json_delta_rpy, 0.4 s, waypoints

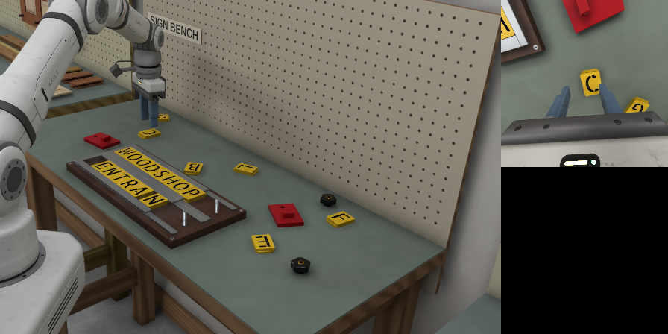R 752 -91 55, 0 0 -100, 79 62 0, 48. Base. Camera -721 -470 651, 90 6 -43, 9 -99 6

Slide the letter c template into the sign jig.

{"arm": {"position": {"x": 15.8, "y": 3.6, "z": -19.8}, "rotation": {"roll": -0.2, "pitch": -0.4, "yaw": 7.3}}, "base": {"forward": 0.3, "left": 0.0, "turn_left": 0.0}}
